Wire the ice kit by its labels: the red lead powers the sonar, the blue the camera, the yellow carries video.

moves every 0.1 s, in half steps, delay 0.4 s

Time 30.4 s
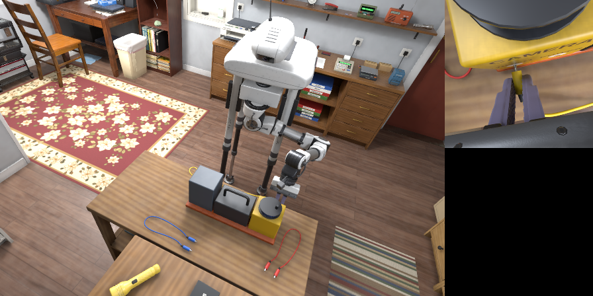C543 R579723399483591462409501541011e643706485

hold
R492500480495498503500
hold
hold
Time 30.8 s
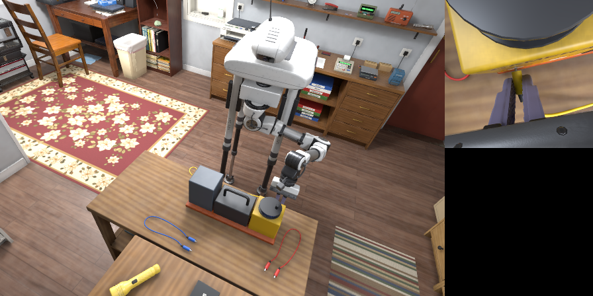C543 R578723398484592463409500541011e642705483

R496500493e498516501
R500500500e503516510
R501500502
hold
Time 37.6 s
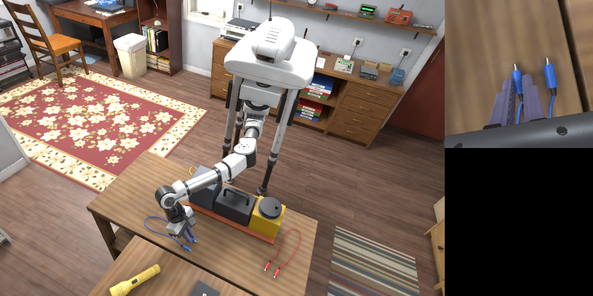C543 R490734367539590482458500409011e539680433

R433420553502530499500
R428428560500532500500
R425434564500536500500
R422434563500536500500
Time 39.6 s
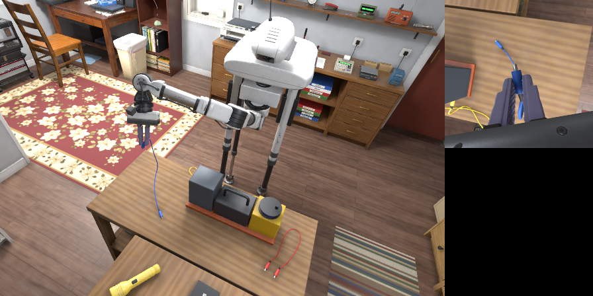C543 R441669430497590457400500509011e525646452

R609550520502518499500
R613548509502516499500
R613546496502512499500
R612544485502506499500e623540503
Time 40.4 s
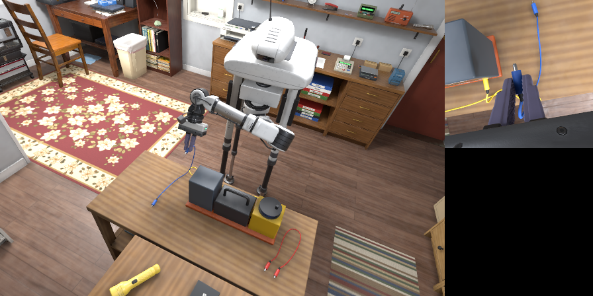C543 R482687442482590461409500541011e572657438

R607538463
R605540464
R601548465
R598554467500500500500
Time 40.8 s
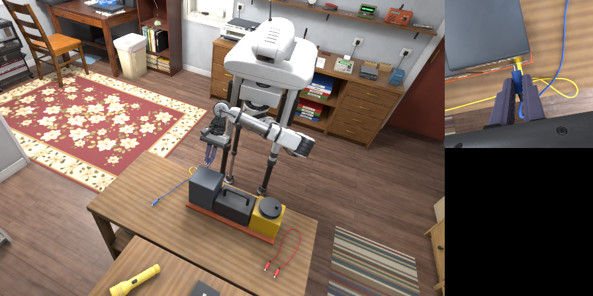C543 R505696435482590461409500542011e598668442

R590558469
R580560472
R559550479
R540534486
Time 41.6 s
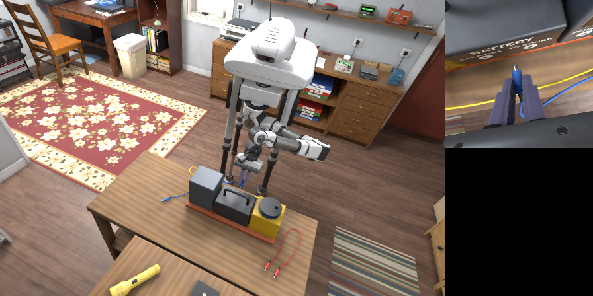C543 R542716422482590461409500542011e633695466

R511510490
R521520480501500502500
R530528471
R529528469
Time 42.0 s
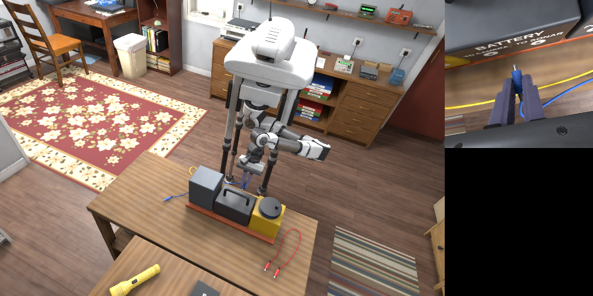C543 R544717422483591461409501542011e635697468

R516520469e499520503
R500508473
R492502475
R491500478
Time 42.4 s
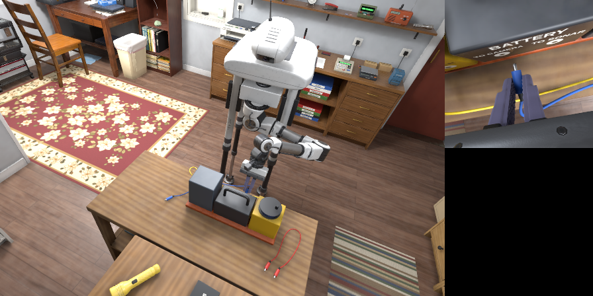C543 R548722417482591462409500541011e636701471

R491500478
R489502474
R490502476
hold
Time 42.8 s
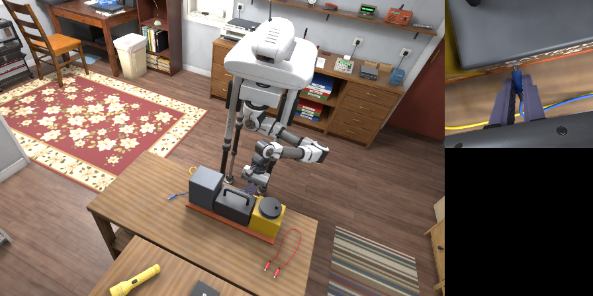C543 R549723412482591462409500542011e636703470

hold
R498502492
R500502500
R501500502
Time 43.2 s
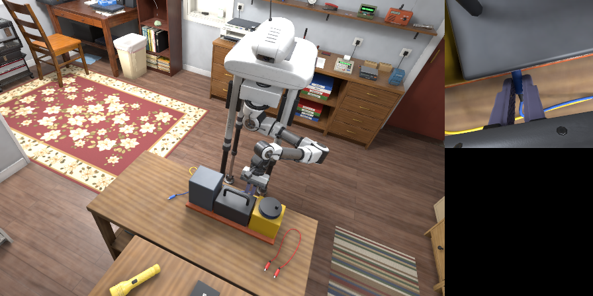C543 R548723411483592464409500542011e634702468

hold
hold
hold
hold
R501500502
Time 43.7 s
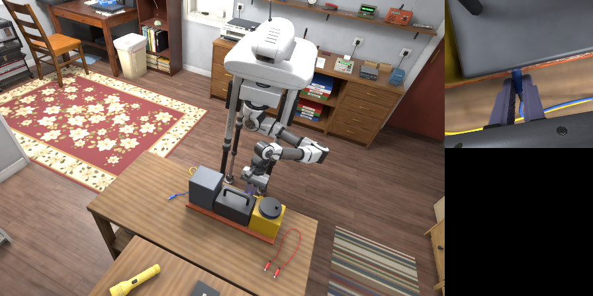C543 R548723411482591462409500542011e635703469

hold
hold
R502500504502500499519
hold
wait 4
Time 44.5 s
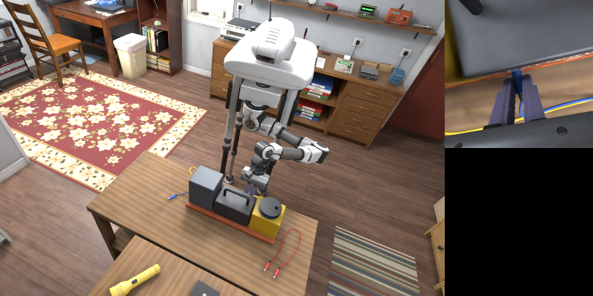C543 R548723411482591461409500541011e635703469

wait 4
R499500498
hold
hold
hold
R503484505500500500503
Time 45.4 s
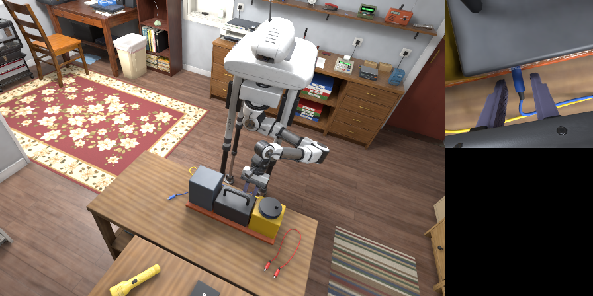C543 R548723411482591462409500541030e635703469

R502464512500500500506
R487440523500502500500
R464424530500506500509
R441418533500510500500
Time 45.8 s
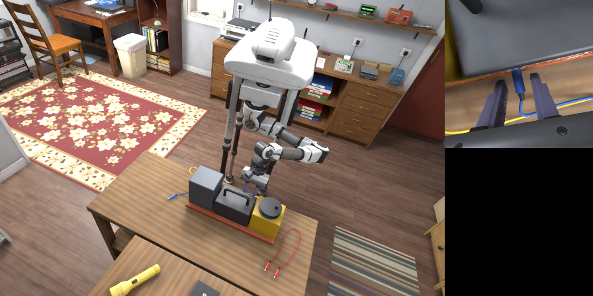C543 R548723411482591462409500542030e635703469

R424420532500512500505
R416424533500512500500
R410430531500512500506
R403438530500514500500
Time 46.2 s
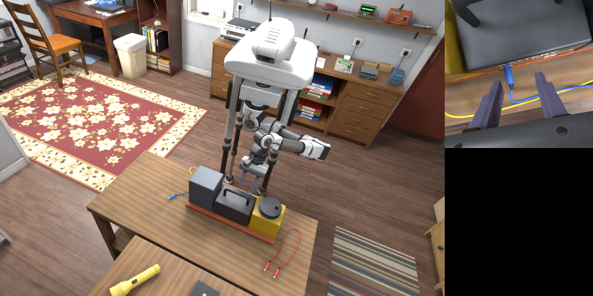C543 R543710416481591462410500544041e634695466

R398448528500514500505
R392462527500514500500e409452446
R388474527500514500505
R384484524500514500500
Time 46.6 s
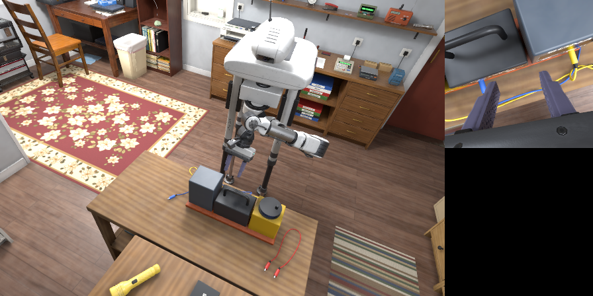C543 R526694423478591464414500552052e622680455

R382494521498512501504
R386512514499512503500
R388532506501512502503
R402558494500510500500
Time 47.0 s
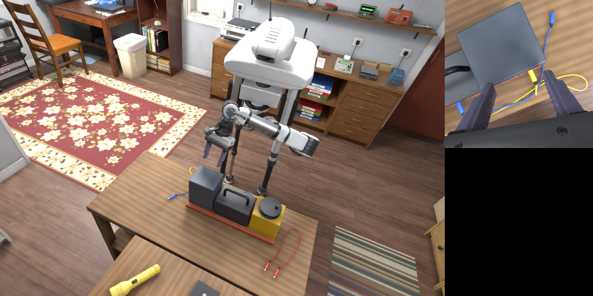C543 R503687429475591467420500560062e603669444

R416578485498508501500
R436594477499508503500
R451604471501506502503
R462606470
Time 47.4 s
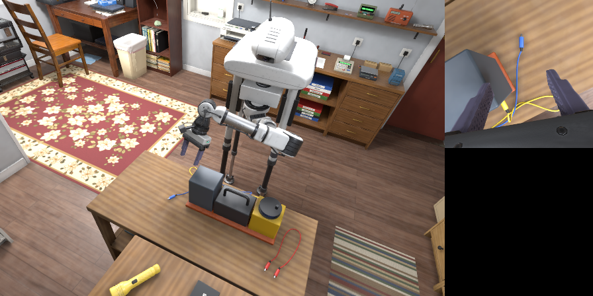C543 R479691432472591469426500567069e583664437

R467598472500504500500
R475576477
R483552484
R492526493
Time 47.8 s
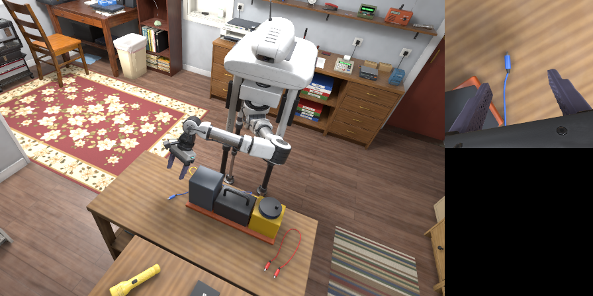C543 R466710427471591471429500570072e572671433

hold
hold
hold
R498512492e501516497
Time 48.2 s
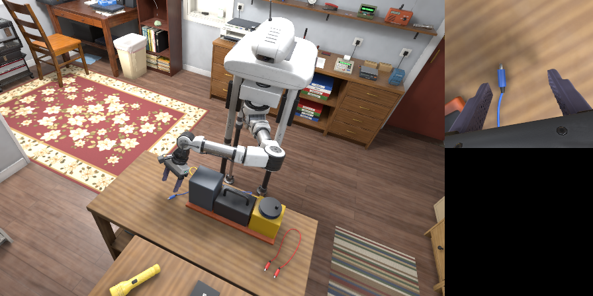C543 R461724423470591471430500571072e568679431

R498526488498502501500
R498538488
R497540490
R497536495
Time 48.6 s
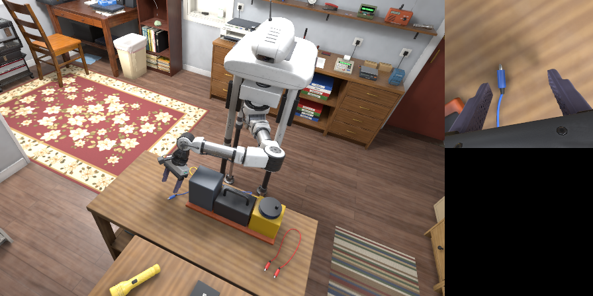C543 R461725423470591471430500571072e568680430

R499528498
hold
R501504502
R500504500500500500460
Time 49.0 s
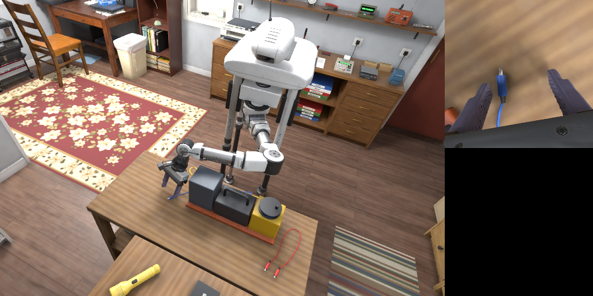C543 R460732420470591470430500572072e568684430

R500504500500500500460
R502504499500500500460
hold
R500504500502500499460
R497504504502500499460
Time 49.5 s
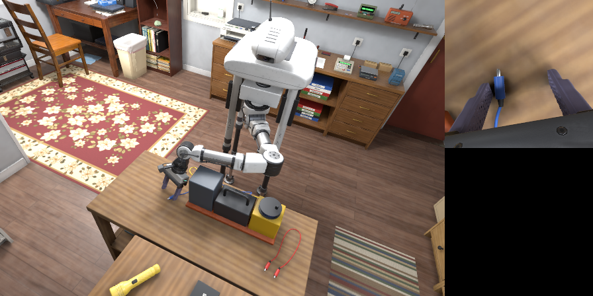C543 R460735420469590470430500572072e568686430

R498504501500500500461
hold
hold
hold
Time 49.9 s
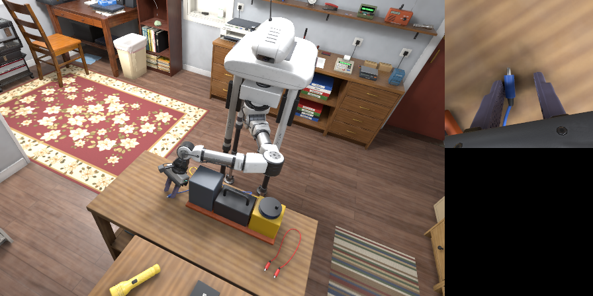C543 R460735420469590470430500572033e568686430

hold
hold
R499504498500500500511
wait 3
R501504497
hold
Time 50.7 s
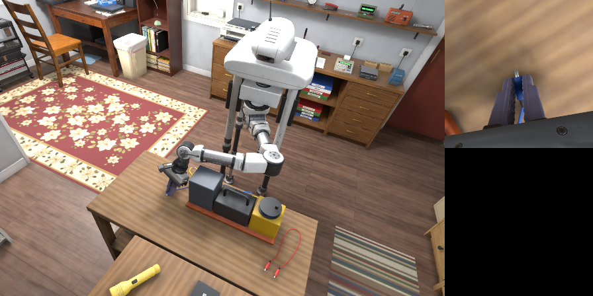C543 R460735420469590470430500572011e568686430

R504502498
R504500500
R508500503
R507502505
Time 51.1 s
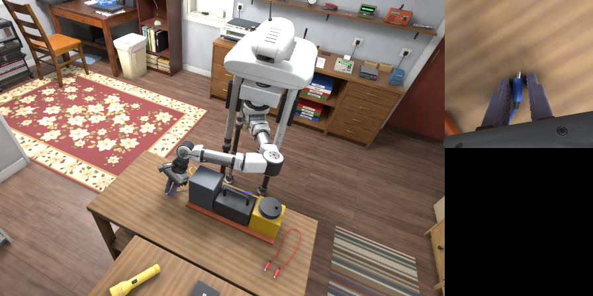C543 R460735420469590470430500572022e568686430

R505504506
hold
hold
hold
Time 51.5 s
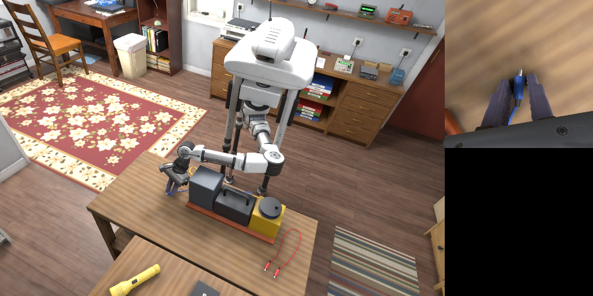C543 R461735421469590470430500572022e569686430

R501504502502500499478
hold
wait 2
R501504502
hold
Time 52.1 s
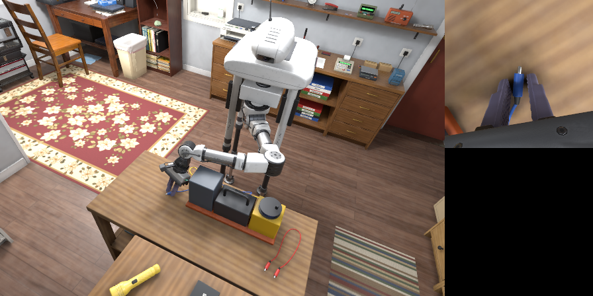C543 R461735421469590470430500572023e570686430

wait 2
R500486500
R501464502
R504432512
R510414528
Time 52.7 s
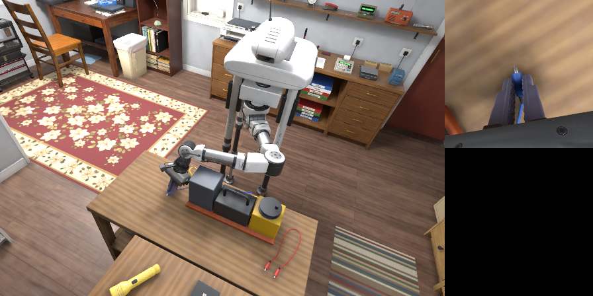C543 R461735421469590470430500572011e570686430

R525416552500498500500
R543430570500494500500e526462511
R568448571499490498500e545472513
R591462559501488497500e568478519
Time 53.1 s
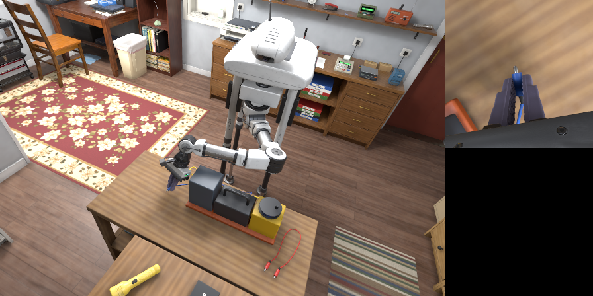C543 R462725423469590470430500572011e570682430

R605472547502488499500
R611478537502486499500
R617486521502484499500
R618494502502484499500
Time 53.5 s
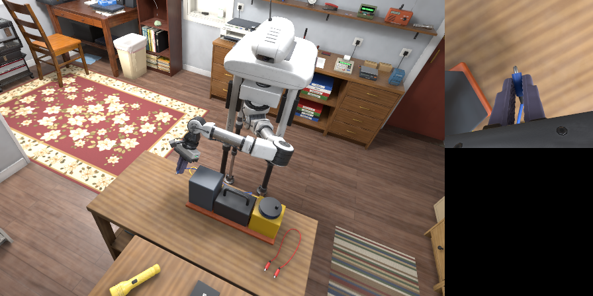C543 R473711436471590468427500568011e575673433

R617502482502486499500
R613508466500486500500
R611514458500486500500
R611516454500486500500e595558570
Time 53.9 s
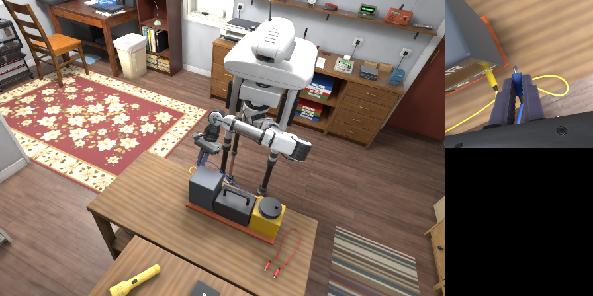C543 R496707442474590466420500561011e595671439

R610516452502486499500e585558573
R609516450500486500500e572550578
R607516449499488498500e565548577
R604518448499490498500
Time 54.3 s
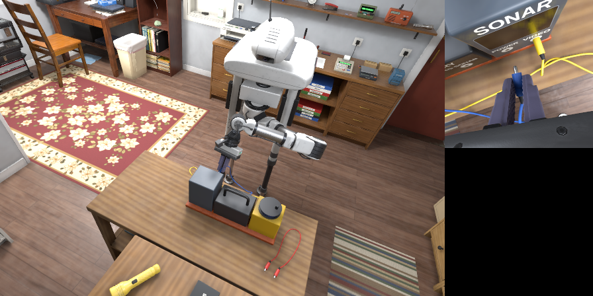C543 R520709435477590464415500552011e618680451

R598522445500492500500
R587524446500494500500
R565520455
R542514469
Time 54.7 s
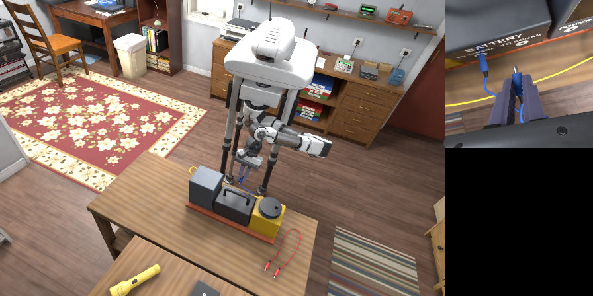C543 R543713425481590462411500545011e634691467

R521506484
hold
R500500500
hold
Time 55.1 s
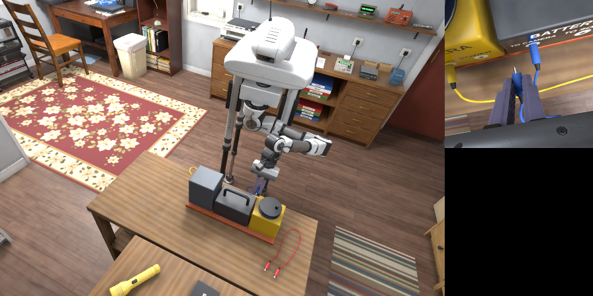C543 R559717414482591462409499542011e641699479

hold
R500500500
hold
hold
